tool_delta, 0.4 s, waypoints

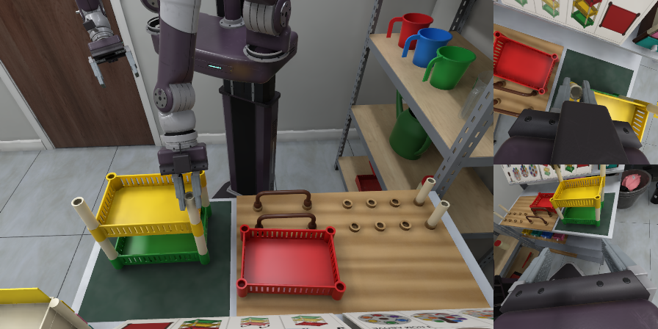R -406 479 866, 39 59 -71, -91 10 -41, 94. L -135 528 415, 7 87 -50, -99 0 -14, 23. Base. Camera 803, -2 71 71, 100 3 0

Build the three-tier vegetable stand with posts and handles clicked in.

R501500500500500500500 L501500497500499500477 B500500500
